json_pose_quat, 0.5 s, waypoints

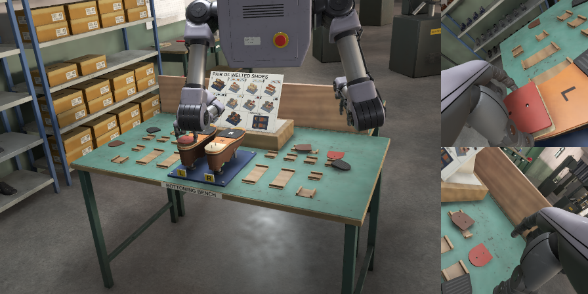R 306 -288 220, 16 0 -99, 97 19 15, 55, tips 15 -2 125, 25 94 126, 5 44 74, -11 40 66, -27 38 59. L 199 385 154, 3 2 -100, -14 -99 -2, 48, tips 15 -4 124, 24 -90 125, 5 -44 67, -12 -41 60, -27 -38 55. Base. Camera -1401 -156 837, 89 22 -40, 21 -98 -7
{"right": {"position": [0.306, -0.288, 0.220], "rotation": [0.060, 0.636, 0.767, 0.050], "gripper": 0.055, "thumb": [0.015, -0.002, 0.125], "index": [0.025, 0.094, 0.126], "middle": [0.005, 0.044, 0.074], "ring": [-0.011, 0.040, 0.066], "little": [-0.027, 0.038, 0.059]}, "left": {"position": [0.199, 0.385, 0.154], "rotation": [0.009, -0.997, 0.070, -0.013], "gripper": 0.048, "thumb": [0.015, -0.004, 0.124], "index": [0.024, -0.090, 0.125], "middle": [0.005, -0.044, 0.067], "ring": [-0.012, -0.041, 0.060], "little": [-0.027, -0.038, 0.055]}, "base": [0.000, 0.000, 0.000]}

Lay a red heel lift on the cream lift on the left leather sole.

{"right": {"thumb": [0.015, -0.002, 0.124], "middle": [0.005, 0.044, 0.073]}, "left": {"position": [0.197, 0.384, 0.154], "gripper": 0.033, "thumb": [0.016, -0.009, 0.124], "index": [0.024, -0.086, 0.126], "ring": [-0.011, -0.041, 0.060]}}
